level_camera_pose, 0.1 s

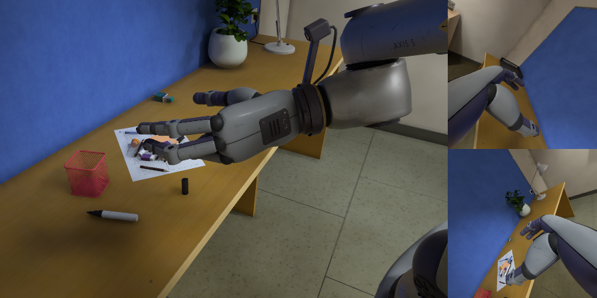R 320 217 776, -93 34 12, 17 13 98, 94, tips 17 -4 137, 28 106 139, 5 107 138, -17 107 134. L -52 223 424, -82 24 51, 51 -8 86, 95, tips 17 4 137, 28 -107 138, 6 -107 138, -11 -31 88. Camera 611, 2 54 84, 100 -3 0
R580554444407534512517513598094t500500500i500500500m500500500r500500500 L487556356418524551551492586095t500500500i500500500m500500500r500500500

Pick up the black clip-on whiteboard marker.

R571560443410542508515512598076t500511500i499490500m500488500r501489500 L483561361420536548548492587076t500489500i499510500m500512500
